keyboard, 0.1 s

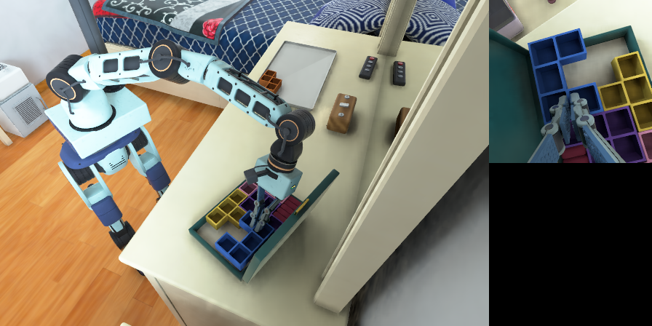R 31 684 382, -26 92 -28, -74 0 67, 3. Base. Camera 765, 0 76 65, 100 1 0

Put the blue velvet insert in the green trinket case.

> f2 w1 x3
